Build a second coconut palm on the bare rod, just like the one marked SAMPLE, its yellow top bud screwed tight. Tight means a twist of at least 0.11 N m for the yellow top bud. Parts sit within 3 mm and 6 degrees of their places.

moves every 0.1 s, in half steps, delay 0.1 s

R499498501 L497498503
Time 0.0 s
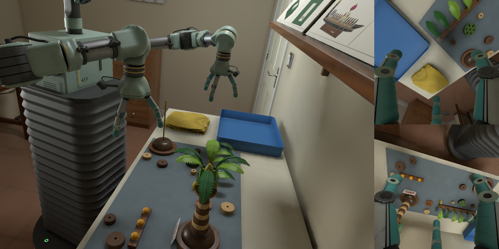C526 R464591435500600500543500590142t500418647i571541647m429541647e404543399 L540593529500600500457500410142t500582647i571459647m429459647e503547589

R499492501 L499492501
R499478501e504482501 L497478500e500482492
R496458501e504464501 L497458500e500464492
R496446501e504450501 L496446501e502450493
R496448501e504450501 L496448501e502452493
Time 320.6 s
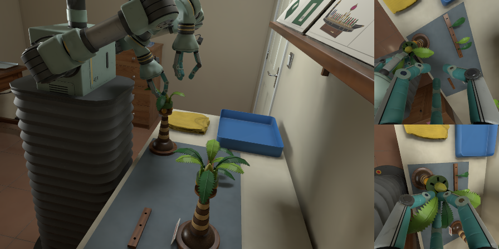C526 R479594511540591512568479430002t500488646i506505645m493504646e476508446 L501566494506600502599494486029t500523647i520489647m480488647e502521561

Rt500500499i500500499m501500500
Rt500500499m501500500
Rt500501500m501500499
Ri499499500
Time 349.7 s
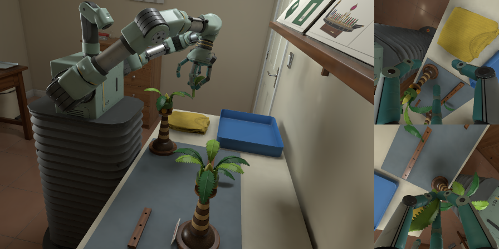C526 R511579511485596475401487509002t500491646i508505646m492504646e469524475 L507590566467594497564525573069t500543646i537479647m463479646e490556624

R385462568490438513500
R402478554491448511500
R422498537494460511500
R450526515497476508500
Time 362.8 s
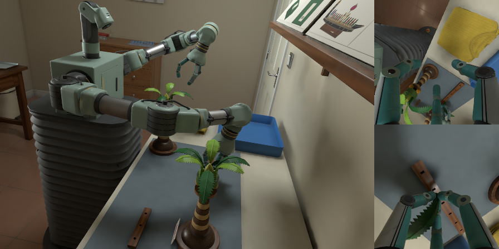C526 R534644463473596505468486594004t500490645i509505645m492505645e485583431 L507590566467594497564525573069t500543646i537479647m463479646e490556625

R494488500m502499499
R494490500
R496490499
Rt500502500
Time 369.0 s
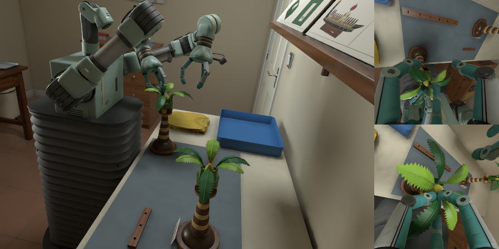C526 R479591519548575455469467411002t500491645i508505645m492505645e464520482 L513578510485593465549476416069t500543646i537479647m463479646e505554591

R497504497
R497502497
R496500499
hold
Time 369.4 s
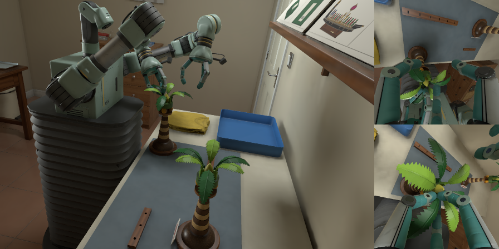C526 R479592519548575455470467411002t500491645i508505645m492505645e465521482 L513578510485593465549476416069t500543646i537479647m463479646e505554591

hold
R499502499501502504500
R500506497501502507500
R500508497503504509500
R500508497
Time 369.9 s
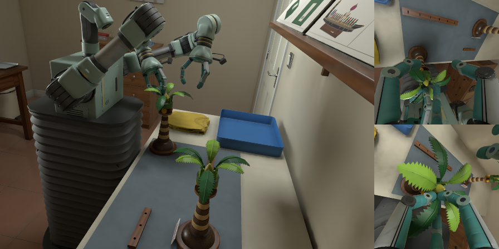C526 R479593519546576455470466411003t500491645i508505645m492505645e466521482 L513578510485593465549476416069t500543646i537479647m463479646e505554591

R499508499
R499506499
hold
R497500497t500501500i497499499
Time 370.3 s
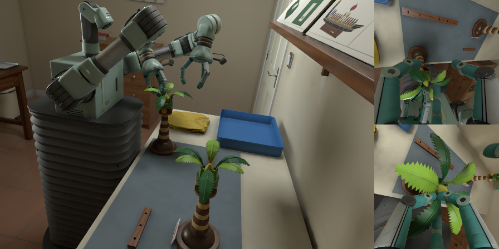C526 R480595519544578455469466411002t500491645i508505645m492505645e467523482 L513578510485593465549476416069t500543646i537479647m463479646e505554591

R497500497i499499500m501500500
Rt500501500i500499500m500499500
Rt500500499i499500500m500499500
Rt500500499
hold
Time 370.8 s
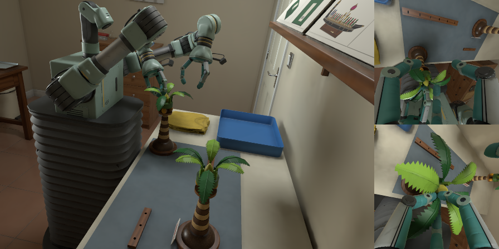C526 R479595519544578455469466411003t500491645i509506646m492505645e467523482 L513578510485593465549476416069t500543646i537479647m463479646e505554591

Rt500500501i499499499m501500500
Rt500500501
Rt500496501i503501499m496503500
R497500500501500499500t500494500i504502499m495503500
R494500500t500496499i503502499
R493498501501496499500t500495500i505503501m495503501
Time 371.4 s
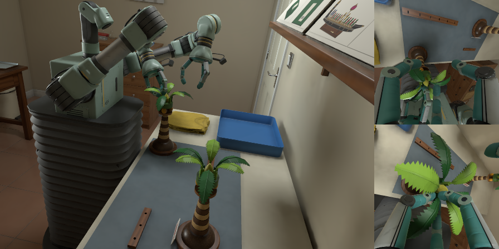C526 R480595519544578455469466411008t500488646i511506645m490506645e467523482 L513578510485593465549476416069t500543646i537479647m463479646e505554591

R491498503501494499500t500495501i505503502m495503501
R490496504501492499500t500490501i509505502m491504501
R489494503501492499500t500494501i505502501m495502501
R487492504501494499500t500489500i510506500m490505500
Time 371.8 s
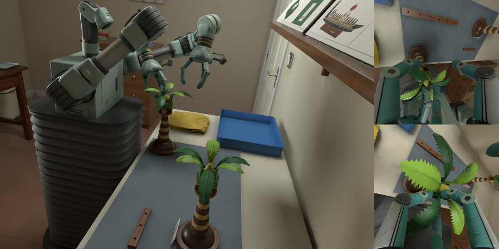C526 R479596519546578457472467410023t500481646i517510646m484510646e467523482 L513578510485593465549476416069t500543646i537479647m463479646e505554591

R487490504501496499500t500491500i509505500m491505500
R490492504i507504500
R493494501
hold
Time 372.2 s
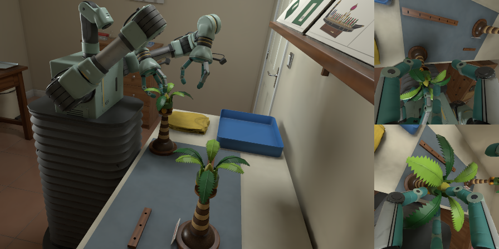C526 R477594520548578459474468409045t500469646i526515646m474515647e466522482 L513578510485593465549476416069t500543646i537479647m463479646e505554591

Rt500499500
hold
R496494499t500495500i504502500m496502500 L499496501501500499500
R490482504t500490500i509505500m492505500 L507488518509500497500
R486466508t500496500i504502500m497502500 L518478541518500493500
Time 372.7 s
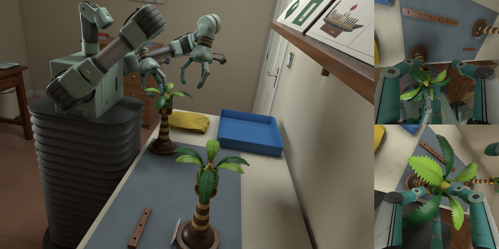C526 R477594521548578459474468409052t500466646i529517647m471517647e466522482 L513578510485593466548477416069t500543646i537479647m463479646e505553591

R484444510t500493500i507504500m494504500 L532464570531500486500
R486424508t500496500 L540454587538500482500
R491402506501500501500 L541454588540500481500
R499388504504500504500m498501500 L537460578537500484500
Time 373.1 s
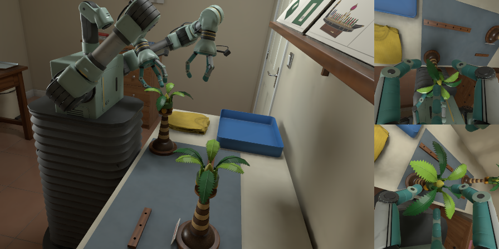C526 R475584523548578459474468409068t500458646i536521647m464521647e461517482 L519572523492598483547489413069t500543646i537479647m463479646e500543593

R513384510511500511500e458462466 L528470557527500488500
R525392512518500521500 L519478537520500492500
R531414489522500526500 L510488519
R532438452522500526500
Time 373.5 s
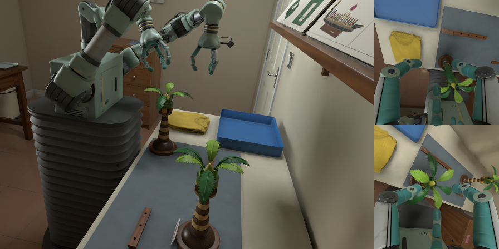C526 R477565525540585465477473407069t500457646i537521647m463521647e453509476 L525568534499600499547499412069t500543646i537479647m463479646e493532593

R522468406521500524500 L497498500
R516492370518500521500
R509514349515500519500
R502524344514500517500
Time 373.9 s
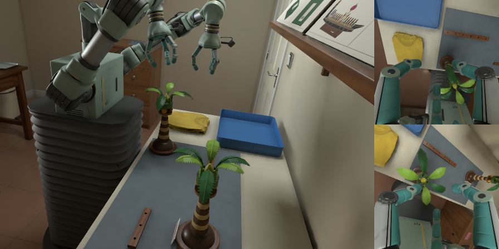C526 R482560508527593477480482404069t500457646i537521647m463521647e454510457 L525568535500600500547500412069t500543646i537479647m463479646e493531592

R489528346517500520500
R478528351520500523500
R465524367524500527500
R456518389522500529500
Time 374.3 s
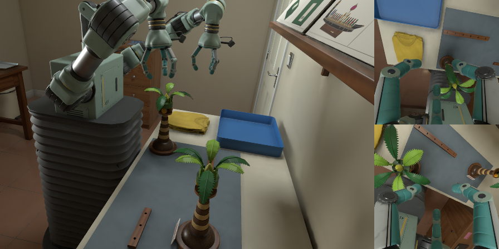C526 R480565481515598488482490402069t500457646i537521647m463521647e452519427 L525568535500600500547500412069t500543646i537479647m463479646e493531593

R457510424518500524500
R467504454512500519500
R479502481507500510500
hold
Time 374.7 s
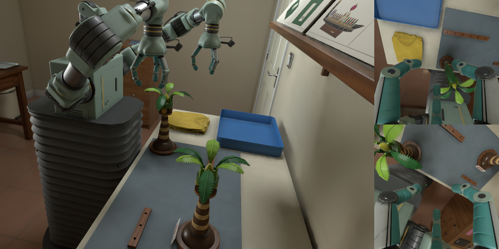C526 R473568468501600499483499401070t500457646i537521647m463521647e446528409 L525567534500600500547500412069t500543646i537479647m463479646e493531593

hold
hold
hold
hold
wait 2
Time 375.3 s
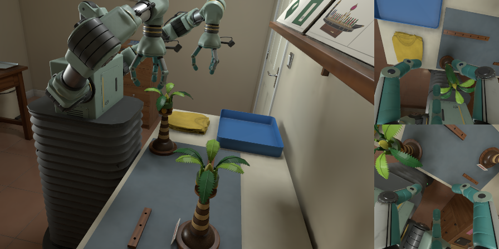C526 R472568468500600500483500401070t500457646i537521647m463521647e445529407 L525568534500600500547500412069t500543646i537479647m463479646e493531593

R497498503 L497500503
hold
hold
L499498501
hold
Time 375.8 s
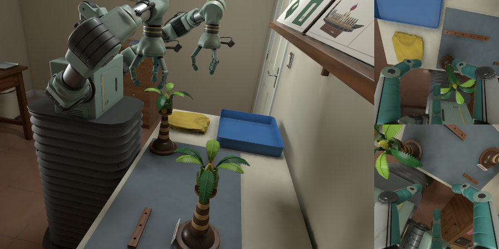C526 R472568468500600499483500401070t500457646i537521647m463521647e445529407 L525568535500600500547500412069t500543646i537479647m463479646e493531593

hold
hold
hold
hold
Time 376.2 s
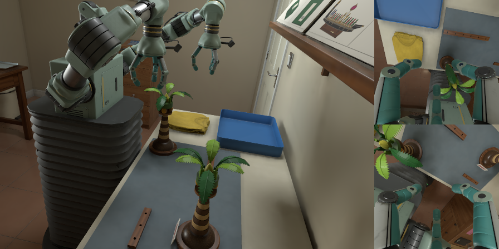C526 R472568468500600500483500401070t500457646i537521647m463521647e445529407 L525568535500600500547500412069t500543646i537479647m463479646e493531593

hold
hold
hold
hold
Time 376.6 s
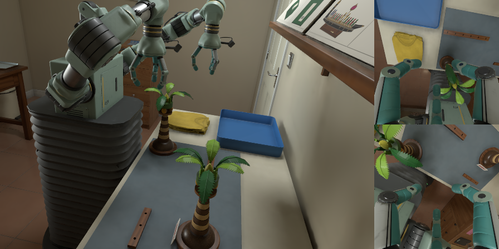C526 R472568468500600500483500401070t500457646i537521647m463521647e445529407 L525568535500600500547500412069t500543646i537479647m463479646e493531593

done
